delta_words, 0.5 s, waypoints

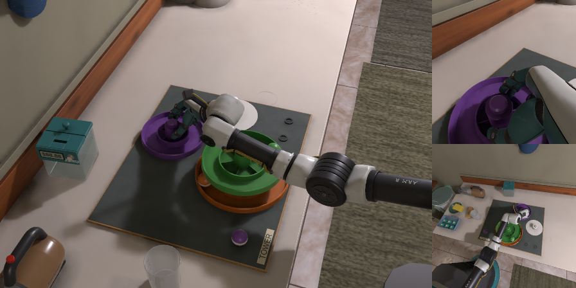R -121 985 1034, -64 77 -6, -9 0 100, 57, tips 15 11 124, 23 83 126, 7 82 125, -10 40 66, -21 39 59. Base. Camera 1035, 0 72 70, 100 0 0

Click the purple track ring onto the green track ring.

R right 0 close 16t500509500i500491500m500491500r500500500l500500500 B500500500
